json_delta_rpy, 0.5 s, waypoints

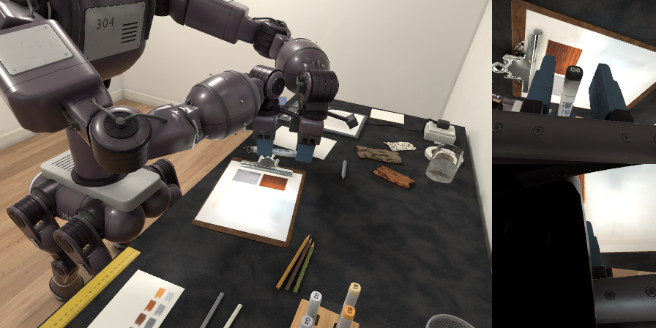R 636 25 113, 7 3 -100, 31 -95 -1, 15. L 730 55 116, -4 -2 -100, 31 -95 0, 38. Camera 897 -666 530, -35 77 -54, 89 44 6

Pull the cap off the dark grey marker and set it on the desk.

{"right": {"position": {"x": -0.7, "y": -0.2, "z": -0.1}, "grip": 0.00}, "left": {"position": {"x": 0.8, "y": 0.2, "z": -0.1}, "rotation": {"roll": 0.0, "pitch": 0.1, "yaw": -0.1}, "grip": 0.00}}
